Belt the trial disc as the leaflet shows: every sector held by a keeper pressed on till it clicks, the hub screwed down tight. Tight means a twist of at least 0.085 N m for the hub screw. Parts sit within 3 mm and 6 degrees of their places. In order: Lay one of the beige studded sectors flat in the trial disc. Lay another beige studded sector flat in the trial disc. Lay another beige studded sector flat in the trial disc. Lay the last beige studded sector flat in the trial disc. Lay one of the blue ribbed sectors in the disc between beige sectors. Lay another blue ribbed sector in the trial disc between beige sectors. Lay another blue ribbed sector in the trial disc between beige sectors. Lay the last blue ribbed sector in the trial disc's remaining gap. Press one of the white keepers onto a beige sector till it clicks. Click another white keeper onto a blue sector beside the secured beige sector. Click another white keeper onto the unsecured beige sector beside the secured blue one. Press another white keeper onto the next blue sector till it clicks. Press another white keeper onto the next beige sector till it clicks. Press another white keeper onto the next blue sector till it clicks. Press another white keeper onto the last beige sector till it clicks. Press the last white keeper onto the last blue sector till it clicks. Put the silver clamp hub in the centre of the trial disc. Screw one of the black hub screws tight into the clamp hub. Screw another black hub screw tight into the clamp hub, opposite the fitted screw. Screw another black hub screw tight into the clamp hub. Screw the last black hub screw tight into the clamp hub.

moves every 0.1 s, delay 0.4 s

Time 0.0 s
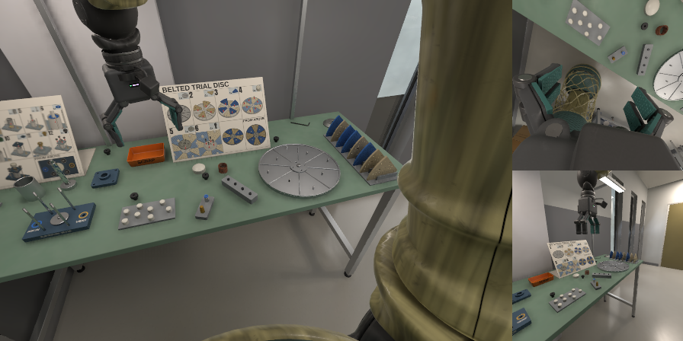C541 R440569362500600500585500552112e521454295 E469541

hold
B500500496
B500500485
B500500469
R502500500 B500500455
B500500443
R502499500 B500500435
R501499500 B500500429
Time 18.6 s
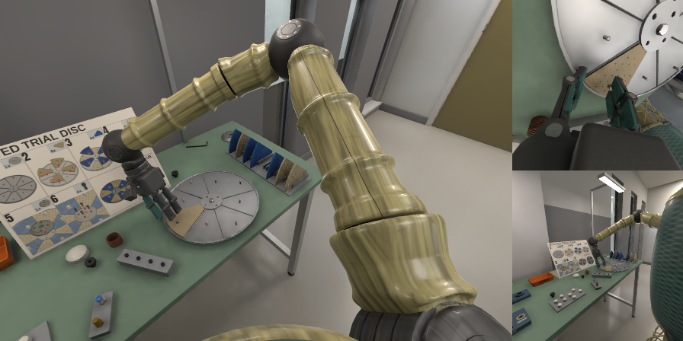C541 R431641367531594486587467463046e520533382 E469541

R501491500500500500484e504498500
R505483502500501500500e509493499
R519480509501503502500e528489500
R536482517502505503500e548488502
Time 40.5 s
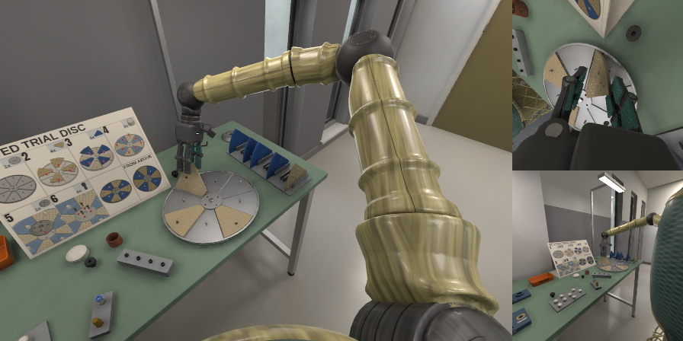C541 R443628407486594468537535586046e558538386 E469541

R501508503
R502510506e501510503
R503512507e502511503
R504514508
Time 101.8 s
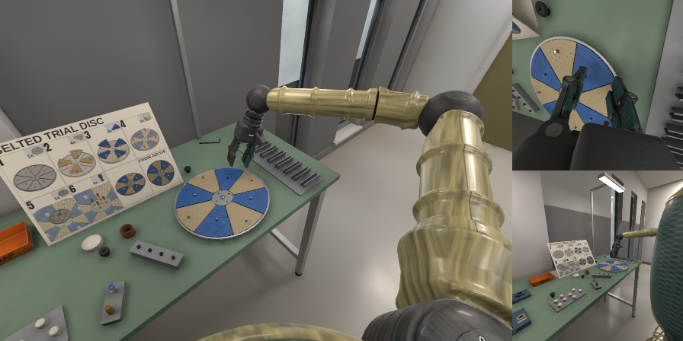C542 R500632419466594492591535521046e623566363 E477542

E565508
hold
hold
hold
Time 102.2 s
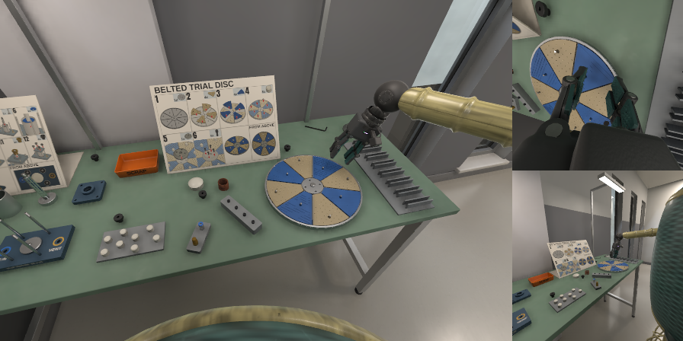C545 R594630395466594510590535473046e673564285 E507546

hold
hold
hold
R492500499500499499478
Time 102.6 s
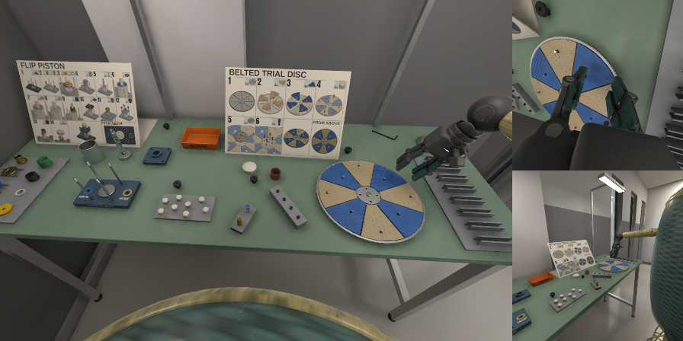C547 R620630377468594515584535459046e679564256 E517547

R482500497500498498500
R467500495500497498500
R456499493499496497500e495496515
R447499491499494496500e492494522
R440500490499493496500e490494527
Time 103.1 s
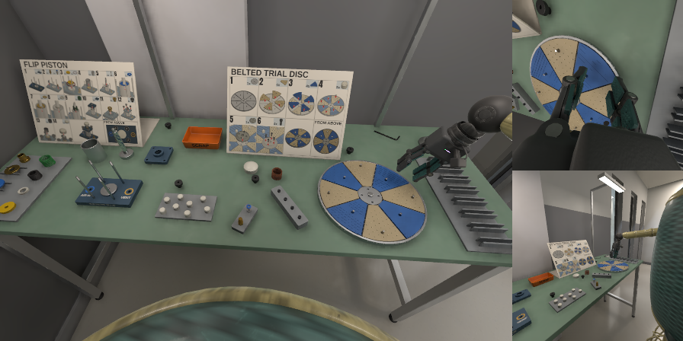C547 R617630376469594515585534460046e679563257 E517547

R438500489499494497500e488491529
R438501489499494497500e485491533
R438500489499493496500e482491537
R438501489499493496500e478489540
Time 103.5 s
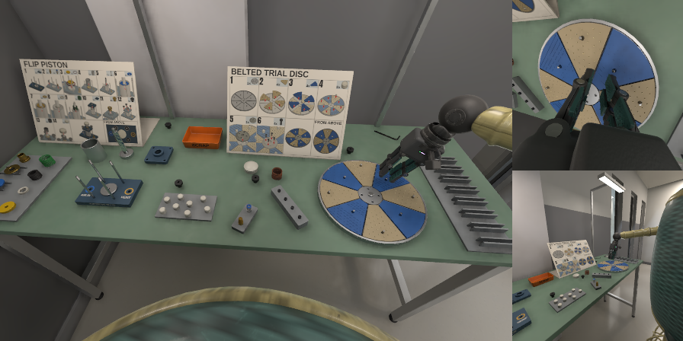C547 R596630373473596512590529467024e676561266 E517547

R438501489499494496500e476490541
R439500490499494496500e473489542
R439500490499494497500e468488544
R438500490499493497500e465488544
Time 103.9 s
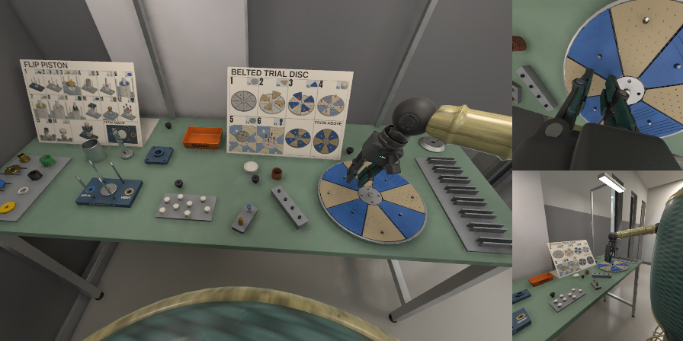C547 R566631367479597508594523476024e668556281 E517547

R438500490500493496500e462490544
R439500489500494496500e457491544
R439500489499494497500e454489542
R438500490499494497500e451490541
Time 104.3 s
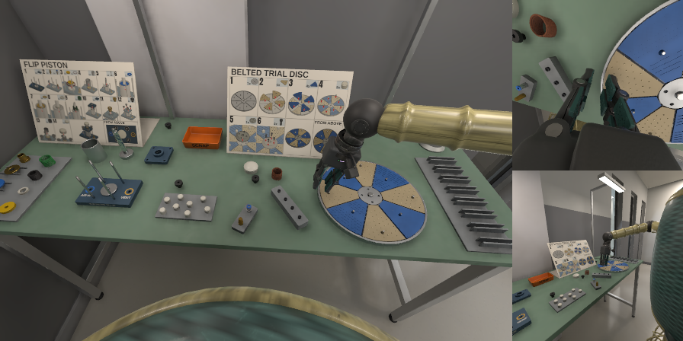C547 R540631363484599505597517485024e654551300 E517547

R438501490499493497500e446493540
R439501490499493496500e445493537
R439501489500494496500e442494534
R439500489500494497500e439496531
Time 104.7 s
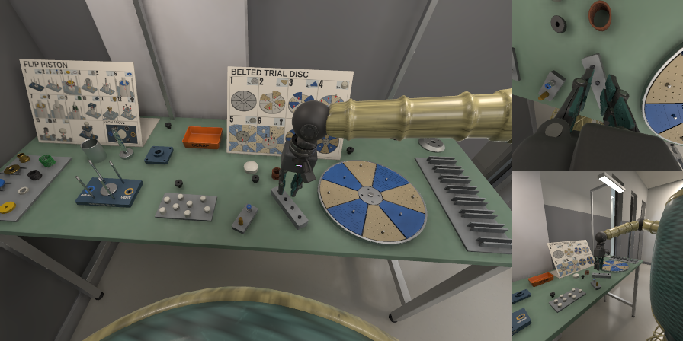C547 R516631359488599503599512492024e634546319 E517547

R439500490500494497500e439496527
R440500490499494496500e437498524
R445502490499494497500e441500519
R454503492500495498500e450502514
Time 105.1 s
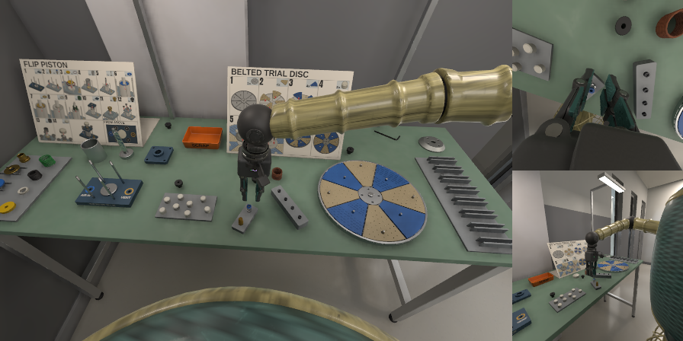C547 R490631354494600501600506502024e608544334 E517547

R472507495500497499500
R487511498
R497509499
hold
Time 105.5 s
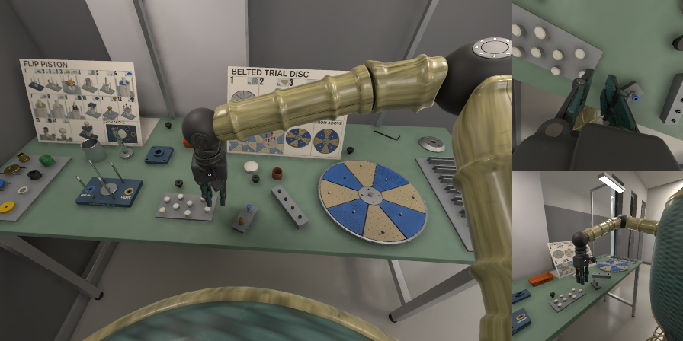C547 R467632350500600500599500510024e583543343 E517547

hold
hold
hold
hold
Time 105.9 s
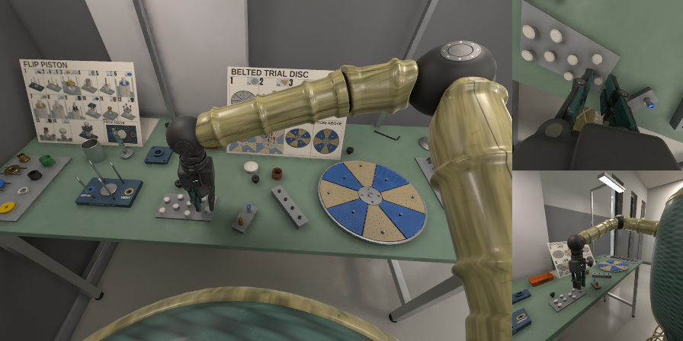C547 R463636349500600500599500511024e579545344 E517547

hold
R501501500
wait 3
R500506499
R500512498500499499500
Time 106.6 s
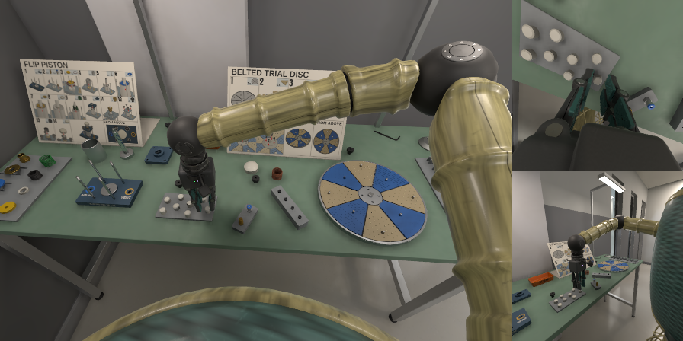C547 R464636349499600500599501511024e579545344 E517547

R500515498e497510503
R499513499
R500508499
hold
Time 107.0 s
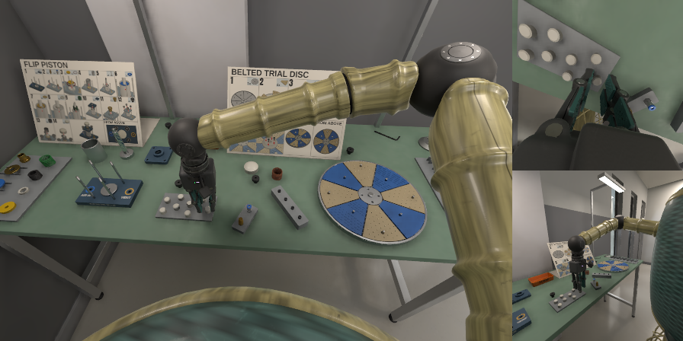C547 R464638349500600500599500512024e578546344 E517547

hold
hold
R500500500500500500476
hold
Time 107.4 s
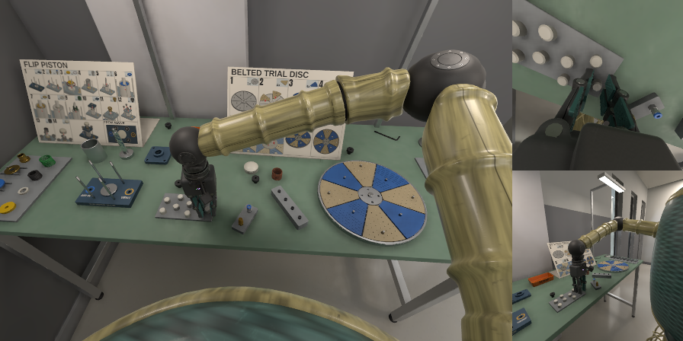C547 R464642349500600500599500512024e578549345 E517547

hold
hold
R500499500
R500492500
R501484501
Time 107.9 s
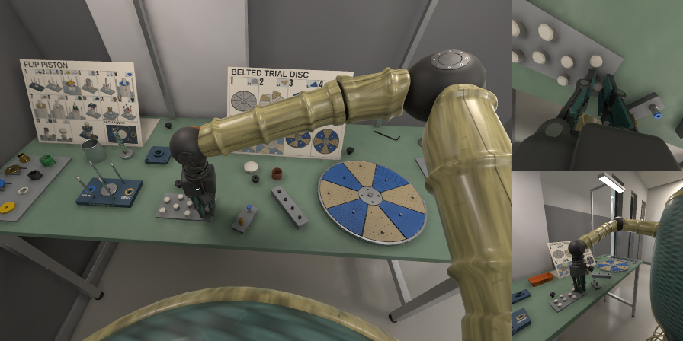C547 R464642349500600500599500512014e578549345 E517547

R509476503e513487494
R519474507e524488492
R537482513e538493489
R551494518e548498486
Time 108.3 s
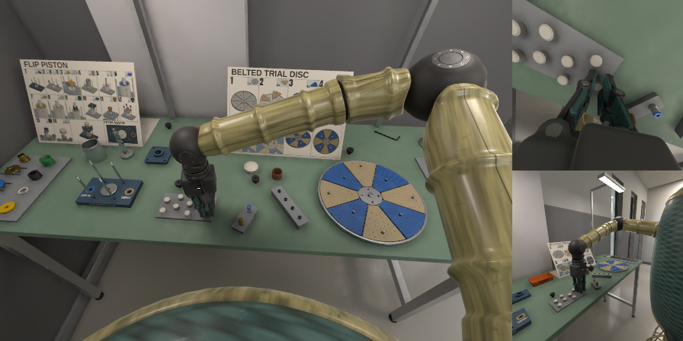C547 R464640349500600500599500512014e579546344 E517547

R557500520e552502483
R558500520e551502481
R557500520e550502479
R557500520e548501477
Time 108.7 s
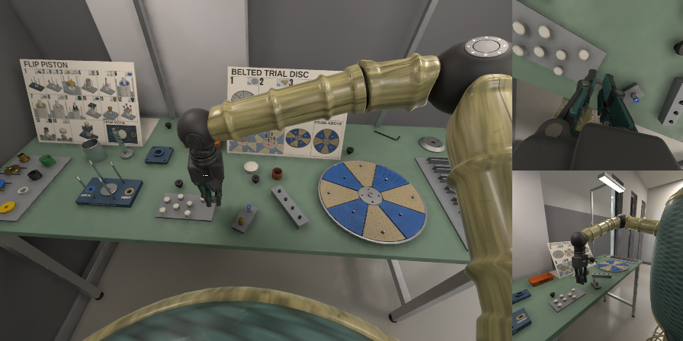C547 R478631354500600500599500512014e594543340 E517547

R558500521e545503476
R558499521e543503475
R557500520e540505475
R557500520e538504474
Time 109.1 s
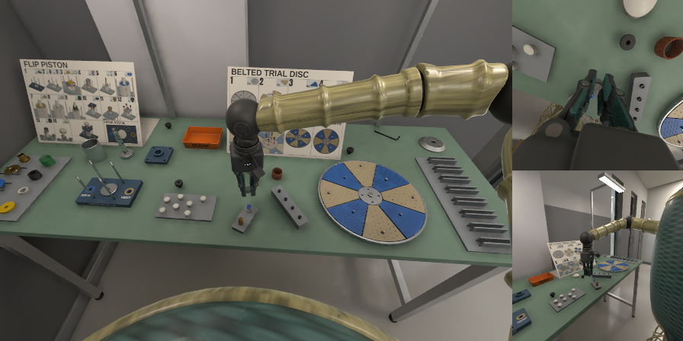C547 R500631362500600500599500512014e615544331 E517547

R557500520e535504474
R557500521e532503474
R557500520500500500500e530504474
R557499520e527505475
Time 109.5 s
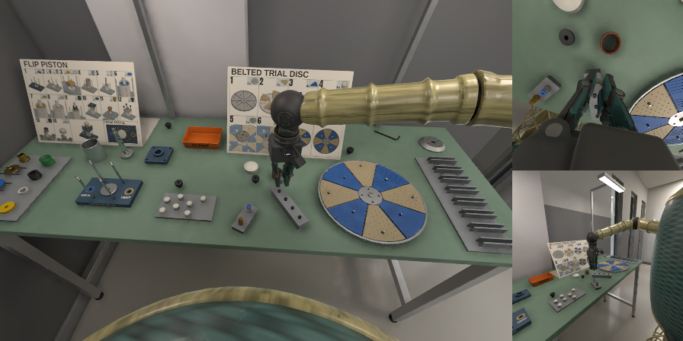C547 R525631371500600500599500512014e633546320 E517547

R557499520e524506477
R558500521e522506478
R558500521e519505480
R556501520e516505482
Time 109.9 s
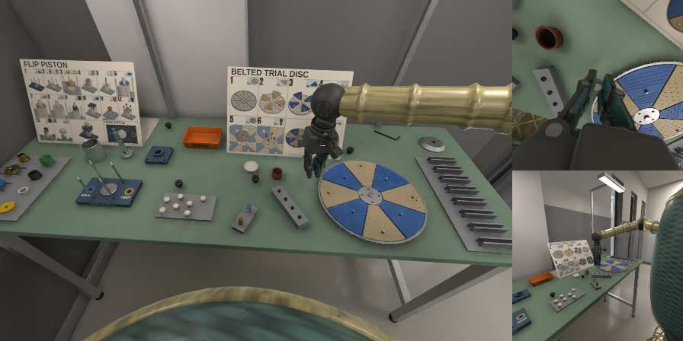C547 R550631380499600500599501512014e646548309 E517547

R550501518e513505485
R542502515e510506489
R527507510501501499500
R511511505
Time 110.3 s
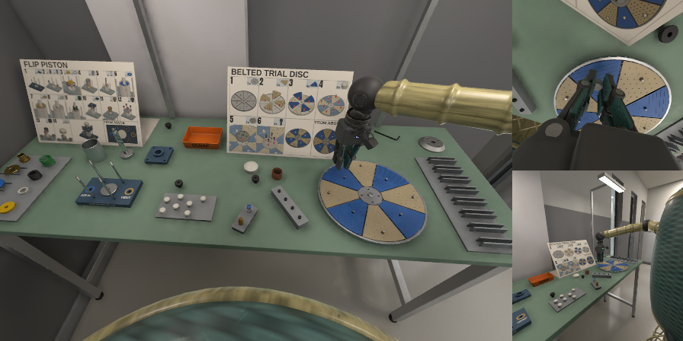C547 R575631389499600500599501512014e655551300 E517547

R502508502
hold
hold
hold
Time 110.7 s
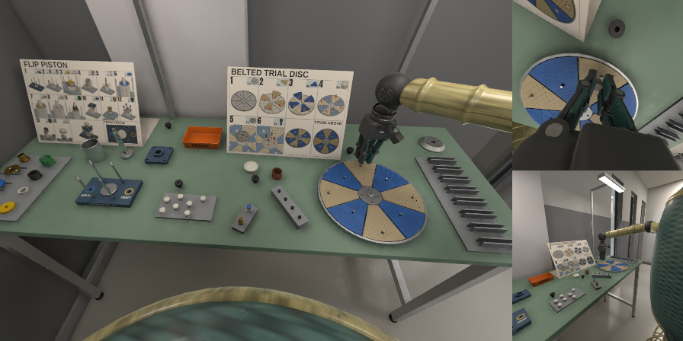C547 R590634394499600500599501511014e657554297 E517547

hold
R498500500
hold
hold
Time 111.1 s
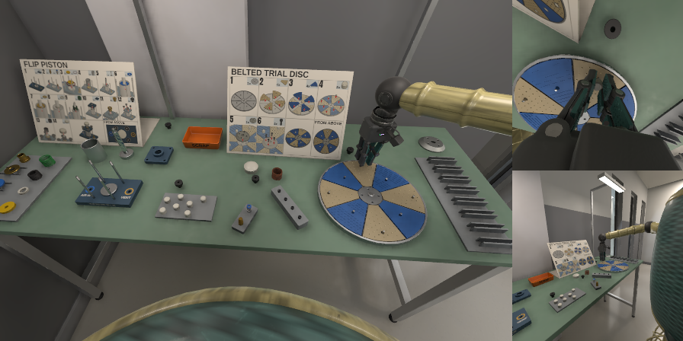C547 R591635394500600500599500511014e657554297 E517547

hold
R500501500
R500503499
R500505499
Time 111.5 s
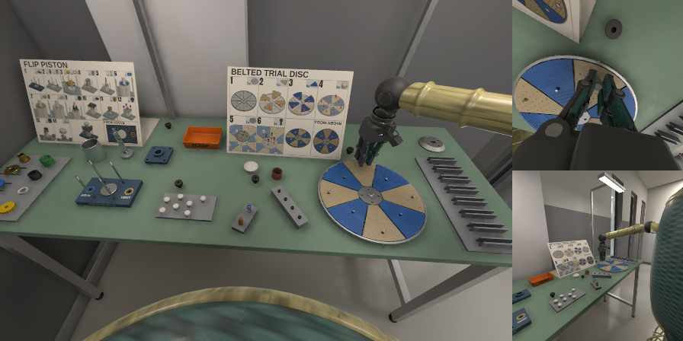C547 R590635394500600500599500511014e657554297 E517547

R500505500
R500505500
R500505500
R499505499
R499507500
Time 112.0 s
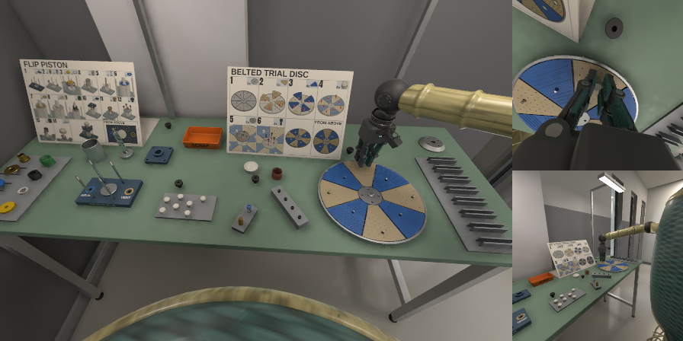C547 R591637394500600500599500511014e657554297 E517547

R499508500
R499505500
R499504500
hold
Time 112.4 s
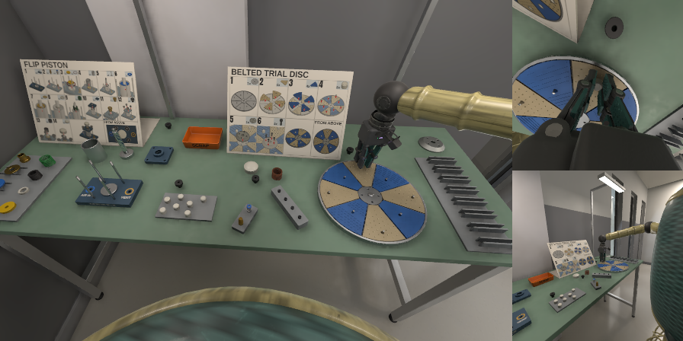C547 R591639394500600500599500511014e657555298 E517547

R499503500
R499501500
R499499500
hold
hold
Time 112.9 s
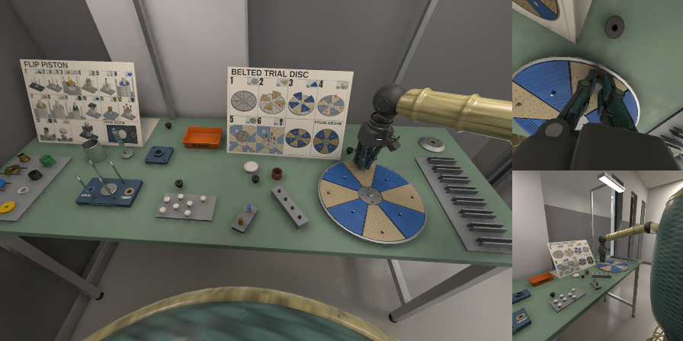C547 R591639394500600500599500511014e657555298 E517547

R499499500500499501514
R499499500500499501510
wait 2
R499496500e501502499
R499488500e501498498
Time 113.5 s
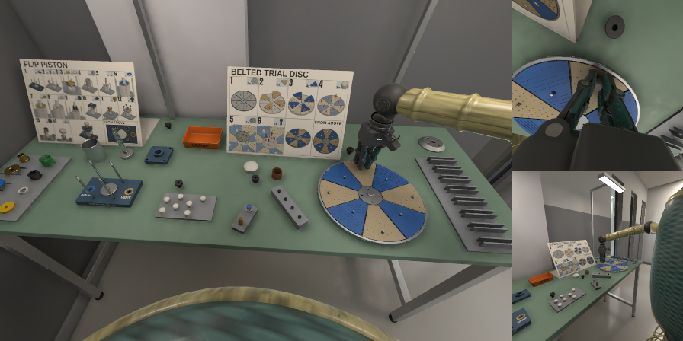C547 R591639394500600500599500512018e657555298 E517547

R492483498e499494500
R473485493e493492507
R454491488e487491514
R442496485500501499500e482493520
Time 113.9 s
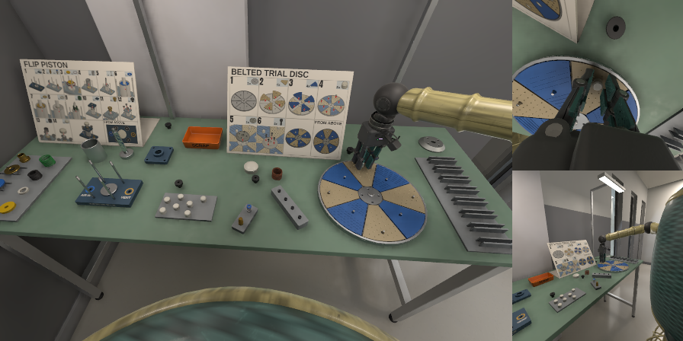C547 R590638394499600500599501512024e657555297 E517547

R438498484e479494523
R436499483e476493525
R436499483e473492526
R436499482e472494526
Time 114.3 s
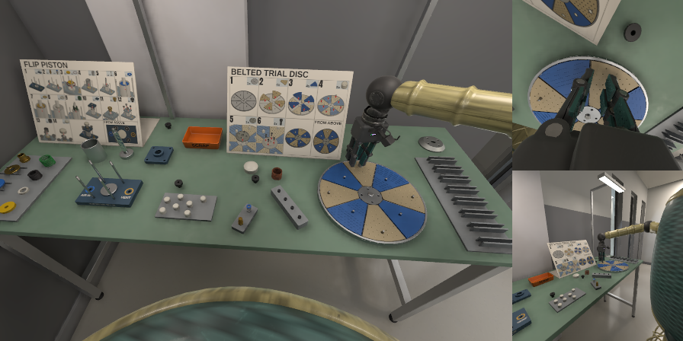C547 R577633391500600500599500512024e653551302 E517547

R437500483e469496527
R438499483e467496527
R437499483e463496528
R436499483e460496528
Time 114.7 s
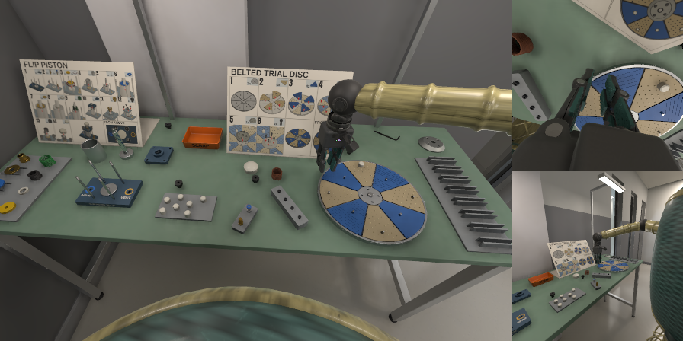C547 R546632382501600501599499511024e641548313 E517547

R436500483e457496527
R437500483e456496525
R437499484e454498524
R437499484500501500500e451498523
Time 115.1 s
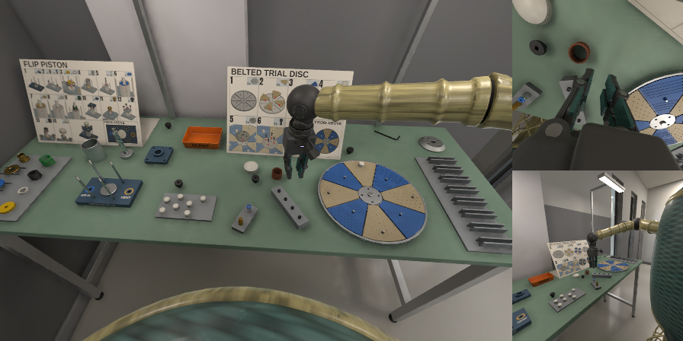C547 R523632376501600500599499511024e625546326 E517547

R437499483e449499521
R436499483e447499519
R439500483e448500516
R444500485e451501513
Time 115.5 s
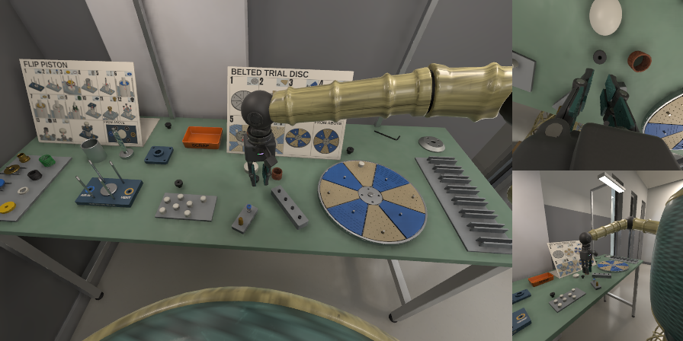C547 R495632368500600500599500511024e604545336 E517547

R456503488e461503509
R474509493e475506506
R489512497
hold
